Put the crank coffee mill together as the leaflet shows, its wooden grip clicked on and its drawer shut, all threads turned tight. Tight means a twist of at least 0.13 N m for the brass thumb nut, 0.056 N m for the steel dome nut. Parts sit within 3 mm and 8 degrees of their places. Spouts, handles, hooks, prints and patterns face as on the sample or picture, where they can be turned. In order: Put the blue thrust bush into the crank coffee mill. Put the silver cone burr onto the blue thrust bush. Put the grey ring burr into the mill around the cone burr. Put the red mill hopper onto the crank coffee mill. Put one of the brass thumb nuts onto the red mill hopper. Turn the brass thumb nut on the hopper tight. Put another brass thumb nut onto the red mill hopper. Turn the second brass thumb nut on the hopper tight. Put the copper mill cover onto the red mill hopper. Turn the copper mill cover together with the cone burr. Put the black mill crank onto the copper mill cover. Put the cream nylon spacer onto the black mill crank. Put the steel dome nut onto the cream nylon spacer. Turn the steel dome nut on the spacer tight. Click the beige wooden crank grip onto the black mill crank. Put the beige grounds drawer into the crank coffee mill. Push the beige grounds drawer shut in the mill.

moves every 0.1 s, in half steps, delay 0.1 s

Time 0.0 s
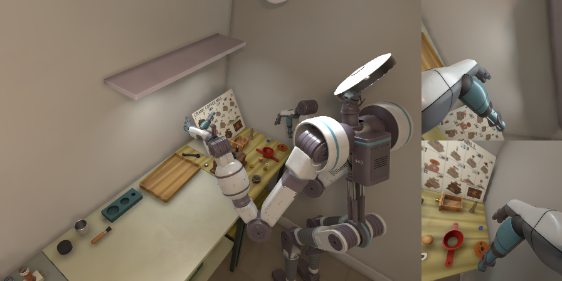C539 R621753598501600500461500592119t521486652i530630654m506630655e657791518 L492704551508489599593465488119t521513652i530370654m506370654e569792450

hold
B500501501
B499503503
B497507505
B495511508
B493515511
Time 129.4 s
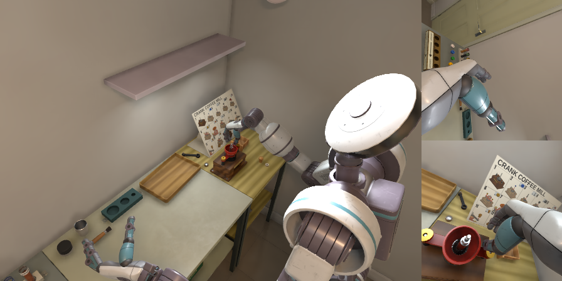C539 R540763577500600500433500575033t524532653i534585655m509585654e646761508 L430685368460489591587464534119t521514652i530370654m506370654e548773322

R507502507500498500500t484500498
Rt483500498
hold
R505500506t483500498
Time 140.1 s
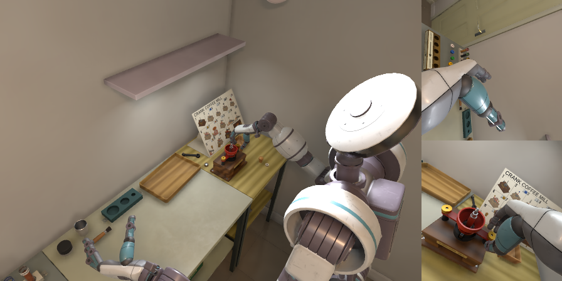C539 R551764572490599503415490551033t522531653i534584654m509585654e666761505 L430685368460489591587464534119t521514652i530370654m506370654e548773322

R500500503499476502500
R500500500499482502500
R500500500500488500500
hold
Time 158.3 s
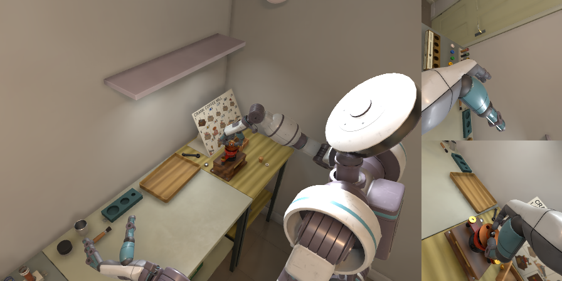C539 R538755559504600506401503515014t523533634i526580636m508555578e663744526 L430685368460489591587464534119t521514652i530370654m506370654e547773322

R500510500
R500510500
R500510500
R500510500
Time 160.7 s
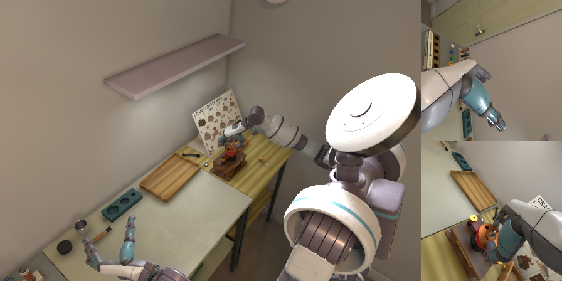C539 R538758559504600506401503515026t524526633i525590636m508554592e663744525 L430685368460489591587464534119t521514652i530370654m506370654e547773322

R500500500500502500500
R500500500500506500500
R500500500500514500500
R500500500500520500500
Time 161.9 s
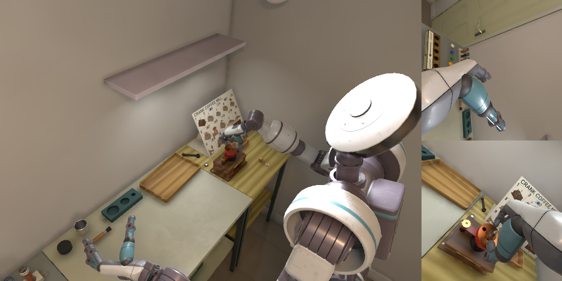C539 R539758559506600503420503560026t524526633i525590636m508554593e658751519 L430685368460489591587464534119t521514652i530370654m506370654e547773322

R501500498501534498500
R501500498501534498500
R500500500501532498500
R500500500501532498500
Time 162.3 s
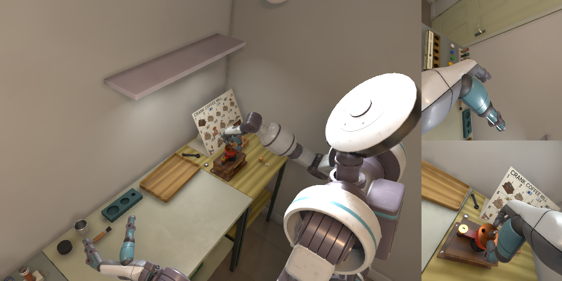C539 R539758559507600502436503577026t524526633i525590636m508554593e653754516 L430685368460489591587464534119t521514652i530370654m506370654e547773322

R498500499500532500500
R500500500500532500500
R500500500501532498500
R500500500501534498500
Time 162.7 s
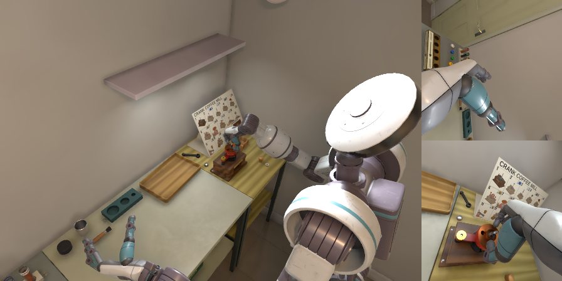C539 R539758559506600500456503590026t524526633i525590636m508554593e647756514 L430685368460489591587464534119t521514652i530370654m506370654e547773322

R500502500500534497500
R500500500500532497500
R500500500501532498500
R500500500501532498500
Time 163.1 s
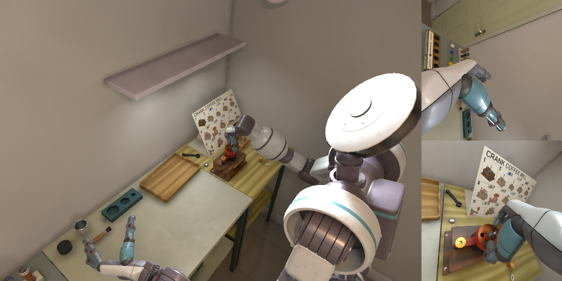C539 R539758559507600498479503598026t524526633i525590636m508554593e640758511 L430685368460489591587464534119t521514652i530370654m506370654e547773322

R501502498501530498500
R500500500500524500500
R500500500500518500500
R500498500500512500500
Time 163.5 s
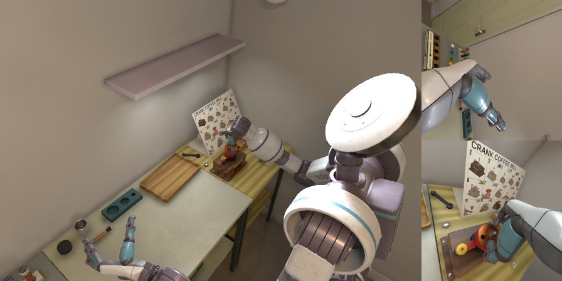C539 R540758558506600497497503600026t524526633i525590636m508554593e634759509 L430685368460489591587464534119t521514652i530370654m506370654e547773322

R500500500501506498500
hold
hold
hold
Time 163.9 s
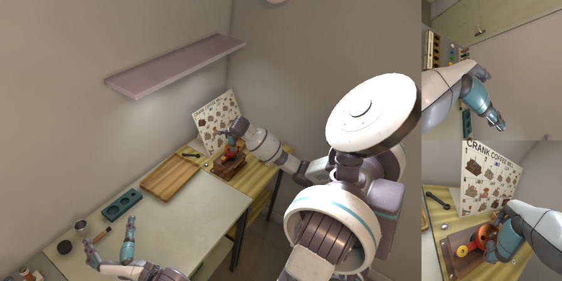C539 R540758558506600497499503600026t524526633i525590636m508554593e633759509 L430685368460489591587464534119t521514652i530370654m506370654e547773322

Rt500503500i500496499
Rt500505500i500494499
hold
Rt500504500i500495500
Ri500495500
hold
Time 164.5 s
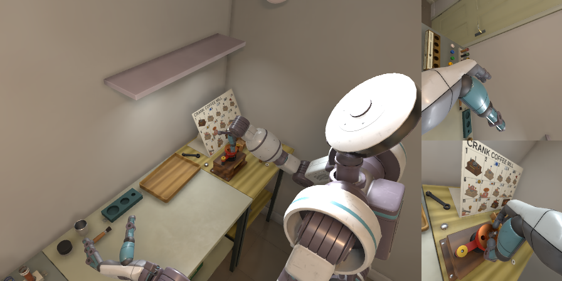C539 R540758558506600497499503600018t524531633i525584635m508554593e633759509 L430685368460489591587464534119t521514652i530370654m506370654e547773322

Rt500502500i501495500
Rt500503500i500495500
Rt500503500
Rt500504500i500495500
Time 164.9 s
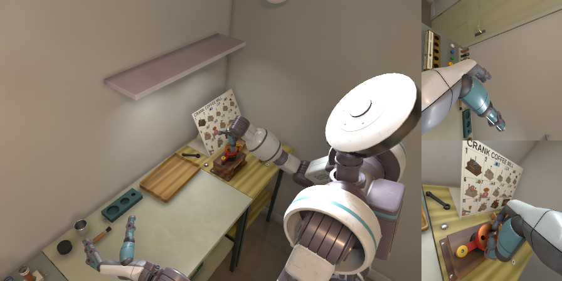C539 R540758558506600497499503600012t524534633i526578635m508554593e633759509 L430685368460489591587464534119t521514652i530370654m506370654e547773322

Rt500504500i501495500
Ri500501500
Rt500499499i500499499
Rt500501498i500496498m500500499
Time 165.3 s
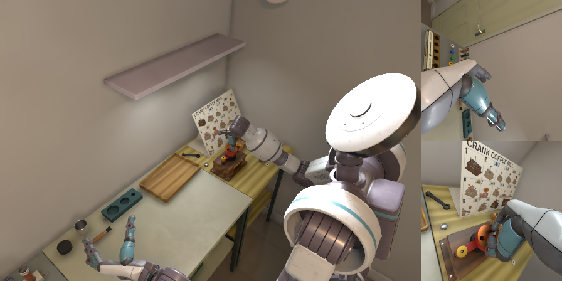C539 R540758559506600497499503600008t524537634i526577636m508555593e633759509 L430685368460489591587464534119t521514652i530370654m506370654e547773322

Rt500504498i501492497m500499496
Rt501508497i502490496
Rm500500496
Rt501508497i502490496m500500496
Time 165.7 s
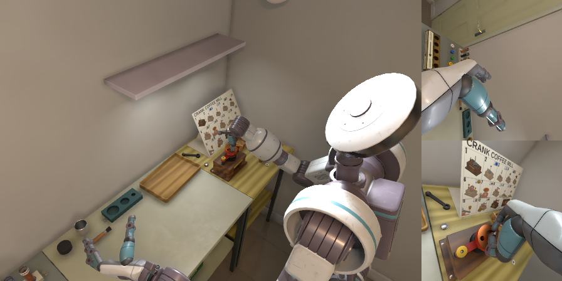C539 R540758559506600497499503600007t524537632i527575635m508554589e633759509 L430685368460489591587464534119t521514652i530370654m506370654e547773322

Rm500500496
Rm500500496
Rm500500496
Rm500500496
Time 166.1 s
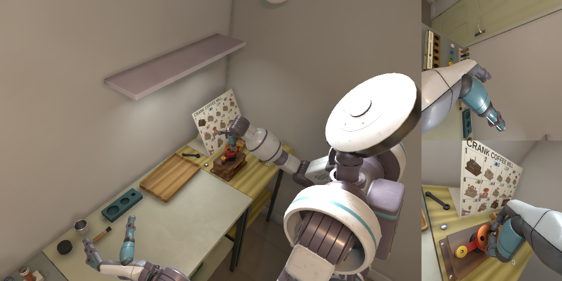C539 R540758559506600498499503600007t524538632i527575636m509554584e634759509 L430685368460489591587464534119t521514652i530370654m506370654e547773322

Rm500500496
Rm500501497
Rm500501498
Rm500502498
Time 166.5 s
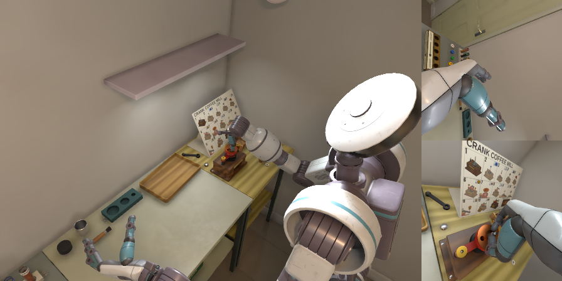C539 R540758559506600498499502600007t524538632i527575636m509556579e634759509 L430685368460489591587464534119t521514652i530370654m506370654e547773322

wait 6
Ri502490495
hold
hold
hold
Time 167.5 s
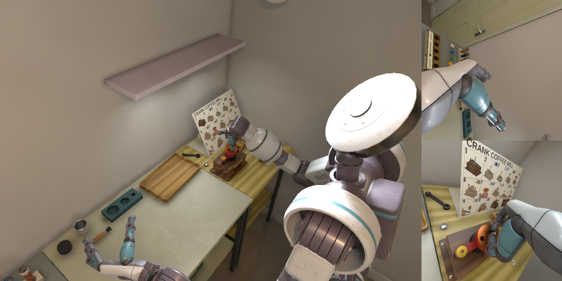C539 R540758559506600498499502600008t524538632i527575636m509556578e634759509 L430685368460489591587464534119t521514652i530370654m506370654e547773322

hold
hold
hold
Rt501507498
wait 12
R500500497498496499500
R500500497498492499500
R498500499500486500500
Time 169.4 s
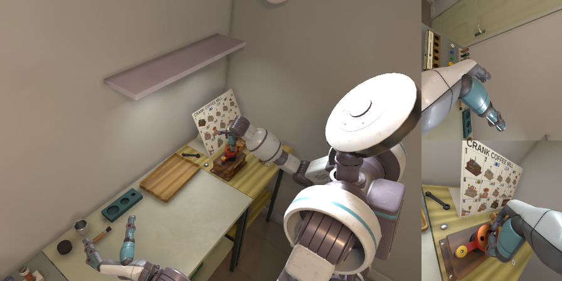C539 R540758559507600497498503600008t525538633i527575636m509556578e634759509 L430685368460489591587464534119t521514652i530370654m506370654e547773322

R498500499499480502500
R498500496499474502500
R498500496499468502500
R498500496500466500500e537490517
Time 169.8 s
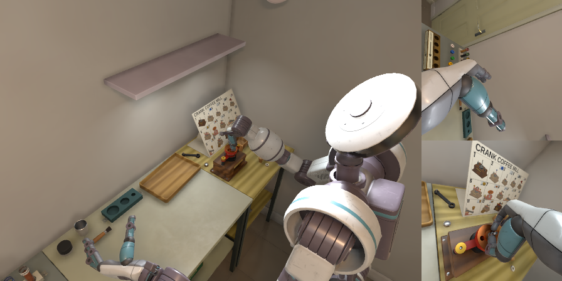C539 R540758559507600498483503598007t525538633i527576636m509556578e639758511 L430685368460489591587464534119t521514652i530370654m506370654e547773322

R500500497500466500500i501489494
R498500496499468502500
R498500496499468502500
R498500496499466502500
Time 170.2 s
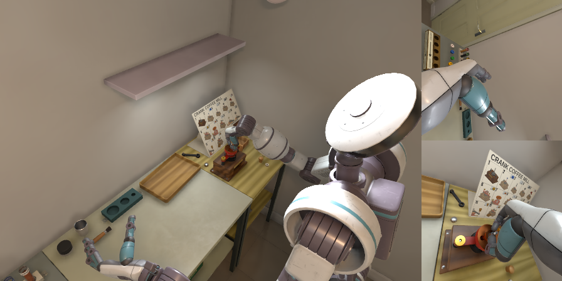C539 R539758559507600500463503593007t525539633i526576636m509556578e644757513 L430685368460489591587464534119t521514652i530370654m506370654e548773322

R500500497499466502500
R500500497499466502500
R500500497500466500500
R501500496500466500500
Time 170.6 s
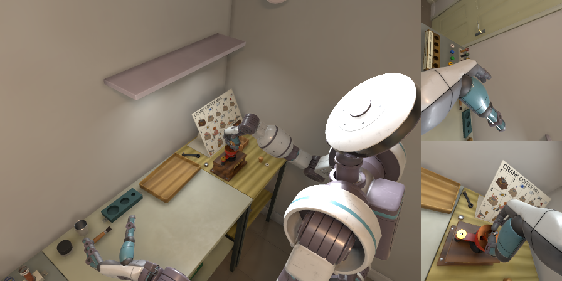C539 R539758559507600502440503580007t525539633i526576636m509556578e652754516 L430685368460489591587464534119t521514652i530370654m506370654e548773322

R501500496499466502500
R501500496497468500500
R500500497497468500500
R500500497499466502500
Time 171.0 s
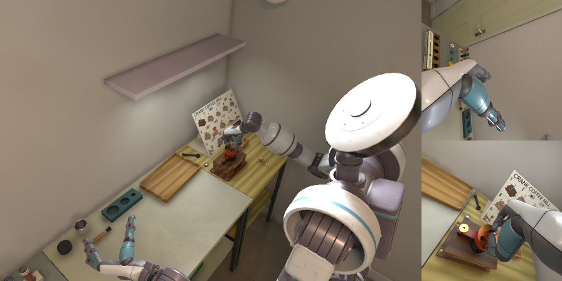C539 R538758559507600503426503567007t525539633i526576636m509556578e656752518 L430685368460489591587464534119t521514652i530370654m506370654e548773322

R501500496499466502500
R502500497500466500500
R501500496500466500500
R501500496499466502500
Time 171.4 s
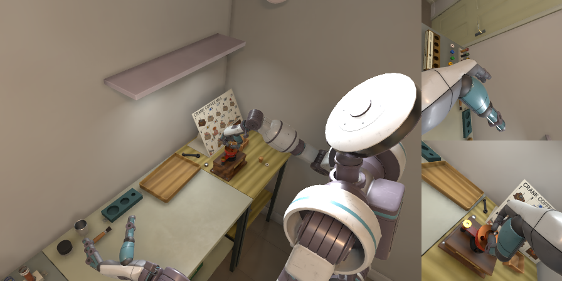C539 R538758559506600505411503545007t525539633i526576636m509556578e660748522 L430685368460489591587464534119t521514652i530370654m506370654e548773322

R502500497499468502500
R502500497500468500500
R502500497498466499500
R501500498498466499500
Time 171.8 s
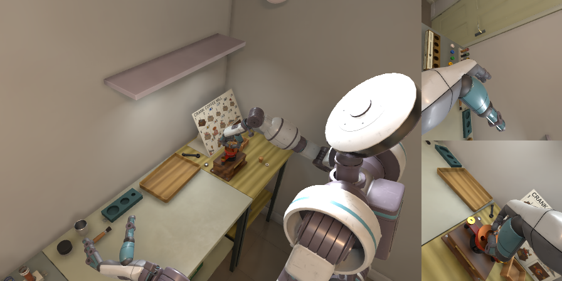C539 R538758559504600506403503524007t525539633i526576636m509556578e662745525 L430685368460489591587464534119t521514652i530370654m506370654e548773322

R501500498499466502500t499506498
R502500497499466502500
R503500500500468500500
R503502500500468500500
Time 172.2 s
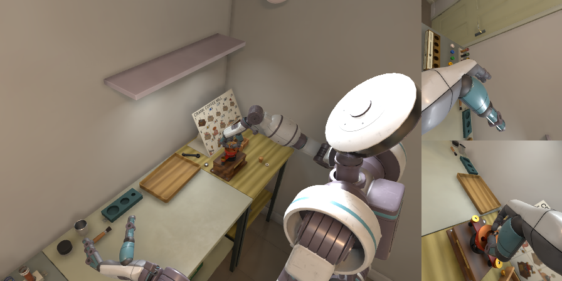C539 R537758558502600507400502500007t526539633i526576636m509556578e663742528 L430685368460489591587464534119t521514652i530370654m506370654e548773322

R503502500500468500500
R503502500498470499500
R502502501498474499500
R502502501498482499500
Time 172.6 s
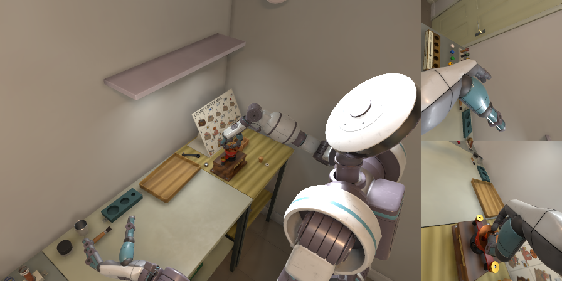C539 R537758558501600507402502481007t525539633i526576636m509556578e662740529 L430685368460489591587464534119t521514652i530370654m506370654e548773322

R502502501500488500500
hold
hold
hold
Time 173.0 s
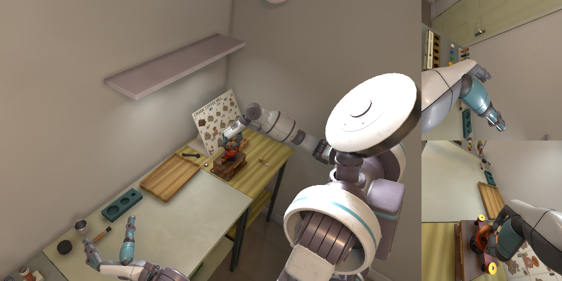C539 R537758558500600507404502472007t525539633i526576636m509556578e661739530 L430685368460489591587464534119t521514652i530370654m506370654e548773322

hold
hold
hold
hold
hold
Ri502488494
hold
Rt498506498
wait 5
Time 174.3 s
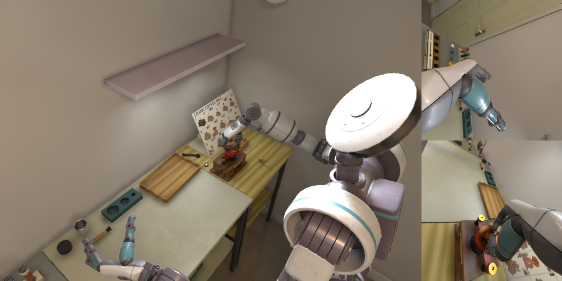C539 R537758558500600507404502472007t524538633i526575636m509556578e661739530 L430685368460489591587464534119t521514652i530370654m506370654e548773322

R503502502500502500500
R503502502500506500500
R502502504501508498500
R502500504500508497500
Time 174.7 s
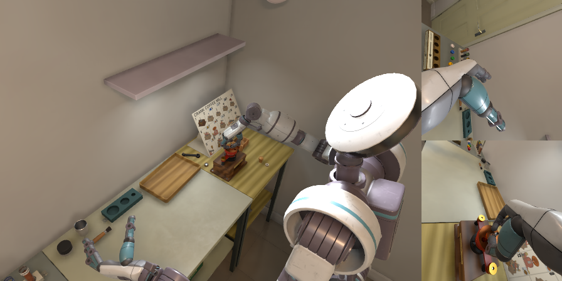C539 R537758558500600507403502475007t524538633i526575636m509556578e662739530 L430685368460489591587464534119t521514652i530370654m506370654e548773322

Ri502489494
Rt501509496i501493498
hold
hold
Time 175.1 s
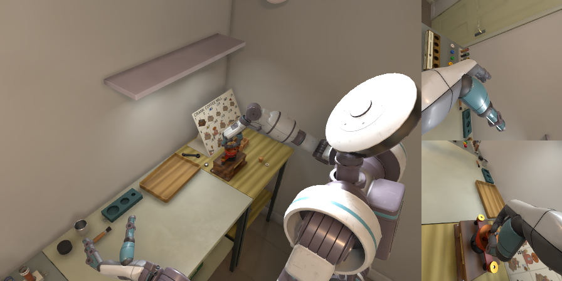C539 R538758558501600507403503477003t524540633i527570634m509556578e662739530 L430685368460489591587464534119t521514652i530370654m506370654e547773322

Rt501506497i501495498
R499502502500502500500t500502499i500498499
Rt500499500i500500499
R500502500500500500500i500501499
Rt500499500
Rt500498500i500502500
Rt500496500i500504500
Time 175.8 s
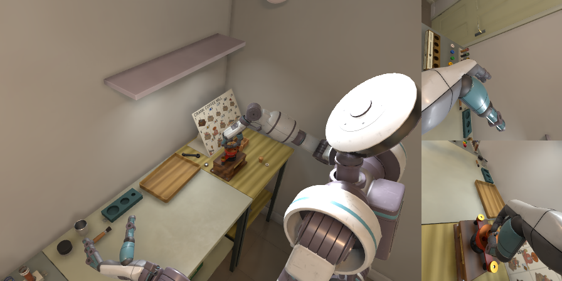C539 R538758558501600507403503478005t524538633i527571633m509556578e662739530 L430685368460489591587464534119t521514652i530370654m506370654e548773322

Rt500492500i499510501m500499504
Rt500492501i498511501m500498509
Rt500496500m500498509
Rt500501500i499504501m500499509
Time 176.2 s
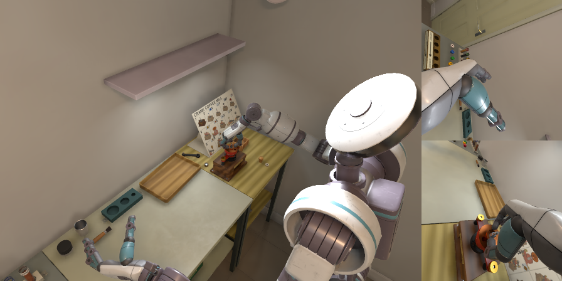C539 R538758558501600507403503478017t524530634i526582634m509554586e662739530 L430685368460489591587464534119t521514652i530370654m506370654e548773322

Rm500500506
R500498500
R500492500m500500502
R500480500
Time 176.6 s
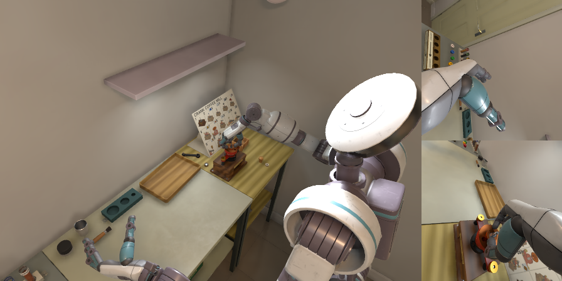C539 R538757558501600507403503478016t524533633i526583635m509554592e662739530 L430685368460489591587464534119t521514652i530370654m506370654e548773322

R500464500m500500501
R500454500
R500458500
R500470500
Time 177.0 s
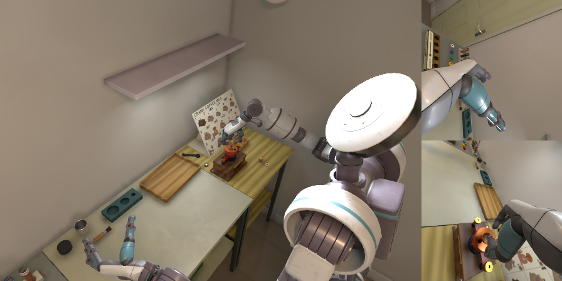C539 R537749558501600507402503478015t524533633i526583635m509554593e660736533 L430684368460489591587464534119t521514652i530370654m506370654e548773322

R500486500
hold
hold
hold
hold
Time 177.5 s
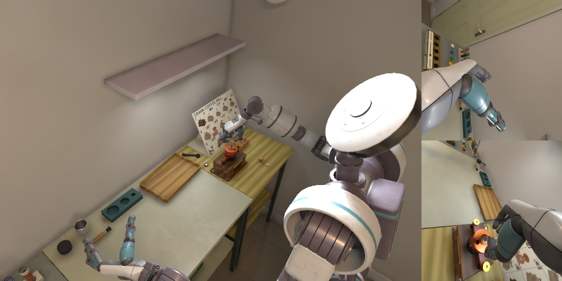C539 R538747558501600507403503478015t524533633i526583635m509554593e660735533 L430685368460489591587464534119t521514652i530370654m506370654e548773322

R502504501499502502500t500496500i500504500
R500510503497504500500t500493500i499507500
R502522504494510501500t500493501i499507500
R502530504492514501500t500496500
R502538504493512500500
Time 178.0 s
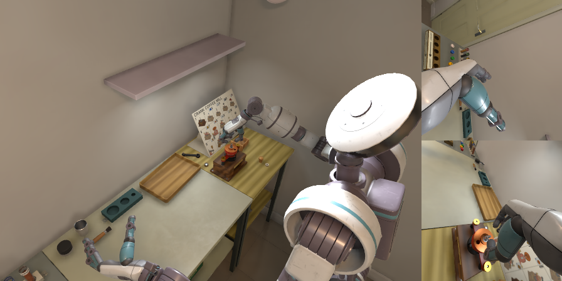C539 R538750558501600504402502483025t524526634i525590635m508554593e661738531 L430685368460489591587464534119t521514652i530370654m506370654e548773322

R500540503494508501500
R500534500
R500526500500502500500
R499510502
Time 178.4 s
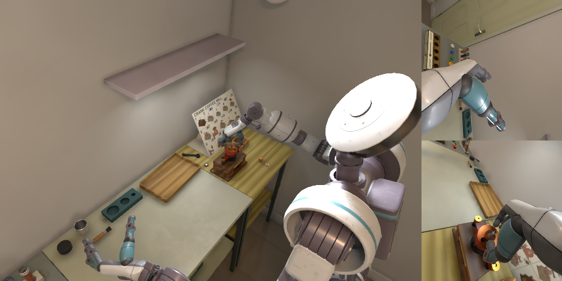C539 R538758559501600500401501487026t524526633i525591635m508554593e663740529 L430685368460489591587464534119t521514652i530370654m506370654e547773322

hold
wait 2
Rt500503500i501496500
Rt500505500i501495500
Ri501495500
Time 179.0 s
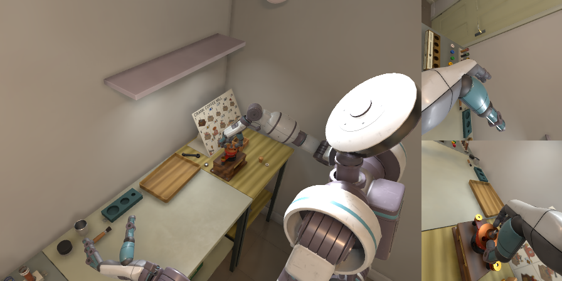C539 R538759559501600501401501488024t524527633i525589635m508554593e663740529 L430685368460489591587464534119t521514652i530370654m506370654e548773322

Ri500495500
Rt500502500i500495500
Ri501495500
Rt500502500i501495500
